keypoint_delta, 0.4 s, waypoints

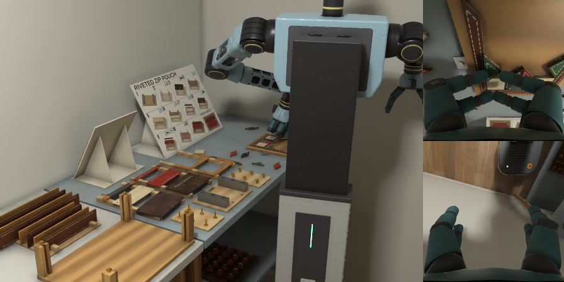R 695 544 1753, 0 100 0, -96 0 27, 112, tips 19 -66 131, 19 66 131, -19 66 131, -19 -66 131. L 261 718 1949, -22 97 14, -52 0 -85, 14, tips 19 15 109, 19 -15 109, -19 -7 108, -19 6 108. Base. Camera 739, 0 35 94, 100 0 0

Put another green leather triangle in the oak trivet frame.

R500500500t500500500i500500500m500500500r500500500 L500506501507501512492501488t500498499i500503498m500502498r500498499 B500500500
